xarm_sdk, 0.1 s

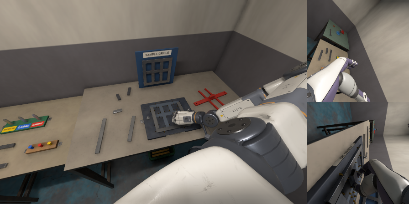R 356 -411 40, 68 -28 -68, 38 93 0, 8, tips 14 31 124, 16 64 125, 7 45 63, -10 43 56, -22 42 51. L 572 182 463, 85 -51 -10, -48 -85 20, 96, tips 15 12 123, 21 -106 124, 4 -106 125, -13 -107 122, -28 -104 102. Base. Head -37 48. Camera 113 -47 643, 54 -40 -74, -60 -80 0
right.set_servo_cartesian([355.5, -410.7, 40.4, -179.9, 47.0, 157.8])
right.set_gripper_position(74)
right.move_thumb(14.4, 30.9, 123.7)
right.move_index(15.7, 63.7, 124.8)
right.move_middle(6.6, 44.8, 62.6)
right.move_ring(-10.4, 42.6, 56.0)
right.move_little(-21.8, 41.8, 51.1)
left.set_servo_cartesian([572.2, 182.5, 462.6, 117.4, -77.1, 32.3])
left.set_gripper_position(850)
left.move_thumb(15.0, 12.0, 123.1)
left.move_index(21.1, -105.6, 124.2)
left.move_middle(4.0, -106.2, 125.3)
left.move_ring(-12.6, -106.9, 121.5)
left.move_little(-28.1, -104.4, 102.2)
base.move(0.0, 0.0, 0.0)
head.move(-36.7, 47.9)

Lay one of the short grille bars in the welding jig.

right.set_servo_cartesian([354.7, -410.1, 35.4, -179.9, 47.0, 157.7])
right.set_gripper_position(0)
right.move_thumb(15.2, 43.1, 119.9)
right.move_index(17.5, 51.0, 120.9)
right.move_middle(6.6, 44.8, 62.5)
right.move_ring(-10.6, 42.9, 55.8)
right.move_little(-21.2, 41.1, 51.4)
left.set_servo_cartesian([572.3, 182.6, 462.5, 117.4, -77.1, 32.3])
base.move(-0.1, 0.1, 0.0)
head.move(-36.6, 47.9)
